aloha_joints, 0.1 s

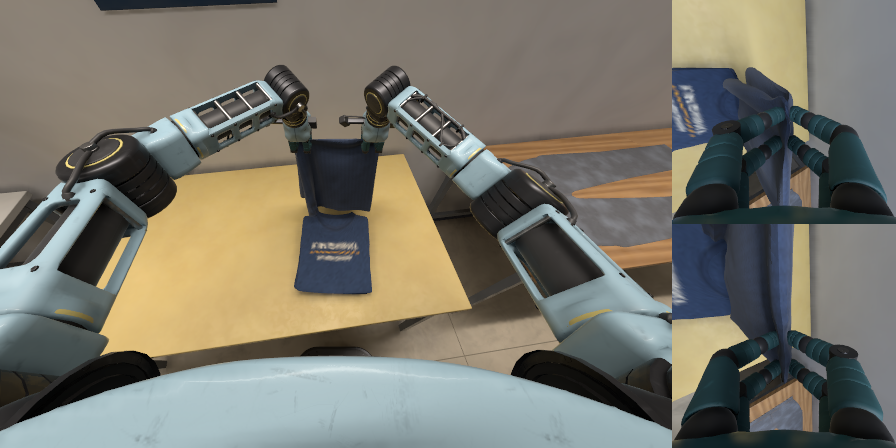R joints 69 14 -59 64 41 -80 41, 683 -104 407, 48 0 -87, 87 0 48, 3, tips 18 -10 128, 19 9 128, -19 9 129, -19 -8 128. L joints 83 17 -85 63 -118 70 48, 683 92 407, 48 1 -88, 88 -2 48, 0, tips 19 11 128, 19 -6 127, -19 -8 128, -19 10 129. Torso joints 945. Base. Head 0 57. Camera 126 -5 831, 54 0 -84, 0 -100 0
[1.457, 0.302, -1.477, 1.093, -2.065, 1.229, 0.833, 0.00, 0.019, 0.011, 0.128, 0.019, -0.006, 0.127, -0.019, -0.008, 0.128, -0.019, 0.010, 0.129, 1.211, 0.244, -1.034, 1.115, 0.717, -1.400, 0.712, 0.02, 0.018, -0.010, 0.128, 0.019, 0.009, 0.128, -0.019, 0.009, 0.129, -0.019, -0.008, 0.128, 0.945, 0.000, 0.000, 0.000, -0.002, 1.000]

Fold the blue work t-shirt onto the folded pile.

[1.458, 0.301, -1.478, 1.095, -2.066, 1.230, 0.834, 0.00, 0.018, -0.013, 0.114, 0.019, 0.026, 0.103, -0.019, 0.026, 0.102, -0.019, -0.026, 0.103, 1.210, 0.248, -1.033, 1.121, 0.717, -1.401, 0.715, 0.00, 0.019, 0.013, 0.114, 0.019, -0.025, 0.103, -0.019, -0.027, 0.102, -0.019, 0.025, 0.102, 0.945, 0.000, 0.000, 0.000, -0.003, 1.000]
